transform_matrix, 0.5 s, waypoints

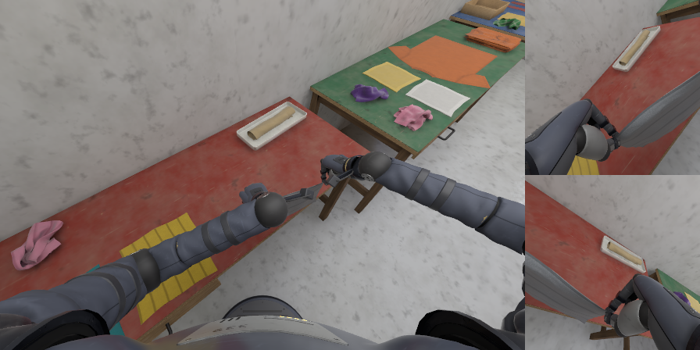R 530 -213 1010, 2 1 -100, 91 42 2, 0, tips 14 38 124, 17 48 125, 6 45 63, -10 43 56, -22 42 51. L 428 8 1011, 1 1 -100, -94 -35 -1, 0, tips 13 -39 124, 17 -49 125, 7 -45 63, -10 -43 56, -22 -41 51. Base. Head 0 54. Camera 123 0 1607, 58 0 -81, 0 -100 0
right matrix: -0.419 0.908 0.017 0.530 0.908 0.418 0.009 -0.213 0.001 0.019 -1.000 1.010; gripper: 0.000; thumb: 0.014 0.038 0.124; index: 0.017 0.048 0.125; middle: 0.006 0.045 0.063; ring: -0.010 0.043 0.056; little: -0.022 0.042 0.051
left matrix: 0.352 -0.936 0.012 0.428 -0.936 -0.352 0.010 0.008 -0.006 -0.014 -1.000 1.011; gripper: 0.000; thumb: 0.013 -0.039 0.124; index: 0.017 -0.049 0.125; middle: 0.007 -0.045 0.063; ring: -0.010 -0.043 0.056; little: -0.022 -0.041 0.051
base: 0.000 0.000 0.000
head: 0.001 0.948

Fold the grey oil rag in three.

right matrix: -0.419 0.908 0.011 0.530 0.908 0.419 0.009 -0.214 0.003 0.013 -1.000 1.011; thumb: 0.020 0.075 0.104; index: 0.024 0.013 0.102; ring: -0.010 0.042 0.056; little: -0.022 0.041 0.051
left matrix: 0.353 -0.935 0.016 0.428 -0.936 -0.353 0.007 0.006 -0.001 -0.017 -1.000 1.010; thumb: 0.020 -0.075 0.104; index: 0.025 -0.013 0.101; middle: 0.006 -0.043 0.064; little: -0.021 -0.041 0.051
base: -0.018 -0.002 0.231
head: -0.001 0.948
